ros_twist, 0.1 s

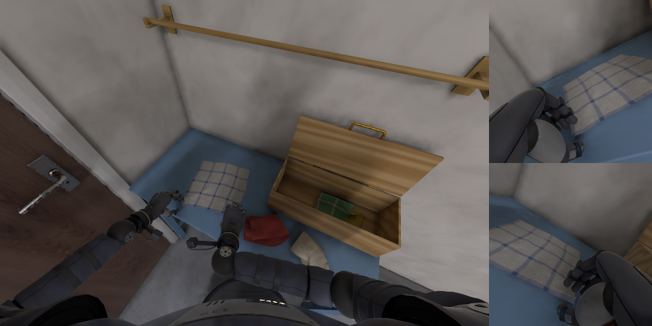R 401 62 31, 42 10 -90, 89 -24 39, 25, tips 15 27 124, 21 67 125, 4 67 125, -12 67 122, -28 69 109. L 445 261 30, 31 -30 -90, -89 24 -39, 24, tips 15 -27 125, 21 -66 125, 4 -67 125, -13 -67 122, -28 -69 109. Base. Head 0 52. Camera 125 0 715, 61 0 -79, 0 -100 0

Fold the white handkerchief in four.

right_twist: {linear: {x: -0.010, y: 0.002, z: 0.074}, angular: {x: 0.00, y: 0.07, z: 0.00}}
right_gripper: {position: 0.025}
right_thumb: {thumb_x: 0.000, thumb_y: 0.000, thumb_z: 0.000}
right_index: {index_x: 0.000, index_y: 0.000, index_z: 0.000}
right_middle: {middle_x: 0.000, middle_y: 0.000, middle_z: 0.000}
right_ring: {ring_x: 0.000, ring_y: 0.000, ring_z: 0.000}
right_little: {little_x: 0.000, little_y: 0.000, little_z: 0.000}
left_twist: {linear: {x: -0.010, y: 0.000, z: 0.079}, angular: {x: 0.04, y: 0.08, z: 0.00}}
left_gripper: {position: 0.025}
left_thumb: {thumb_x: 0.000, thumb_y: 0.000, thumb_z: 0.000}
left_index: {index_x: 0.000, index_y: 0.000, index_z: 0.000}
left_middle: {middle_x: 0.000, middle_y: 0.000, middle_z: 0.000}
left_ring: {ring_x: 0.000, ring_y: 0.000, ring_z: 0.000}
left_little: {little_x: 0.000, little_y: 0.000, little_z: 0.000}
cmd_vel: {linear: {x: 0.000, y: 0.000}, angular: {z: 0.00}}
head: {pan: 0.00, tilt: 0.00}
